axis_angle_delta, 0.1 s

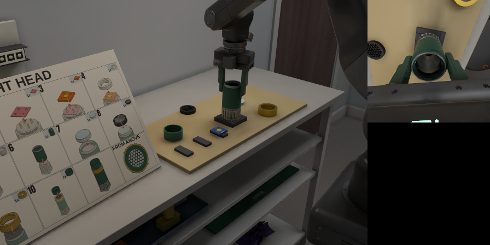R 558 -184 119, 0 0 -100, -98 -18 0, 58. Base. Camera -36 760 560, 57 -69 -45, -77 -64 0

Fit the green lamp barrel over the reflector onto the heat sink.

position: 0.0 0.1 -0.4; rotation: 0.00 0.00 -1.00 30.8; gripper: 5.2
